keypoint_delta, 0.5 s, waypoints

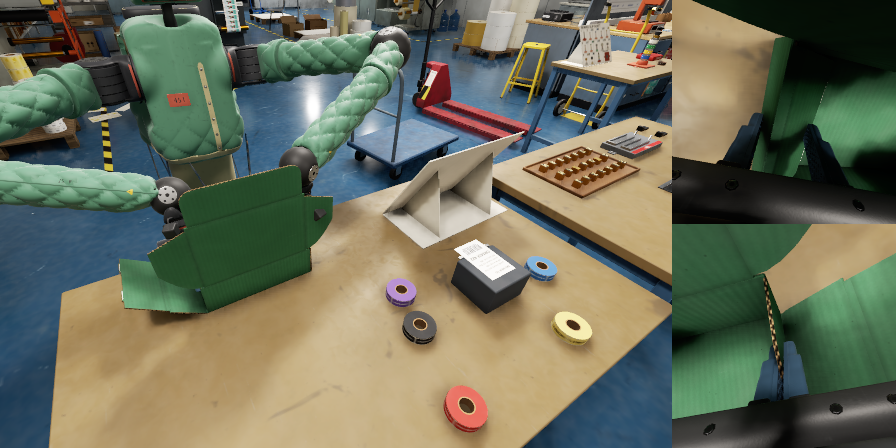R -299 578 503, 30 79 -53, -87 -1 -49, 3. L -109 562 639, -15 98 -9, -85 -18 -49, 45. Base. Camera 611, 1 62 79, 100 -1 0

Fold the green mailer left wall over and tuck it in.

R500505501499499498507500502 L493526480545515525529492516 B500500500
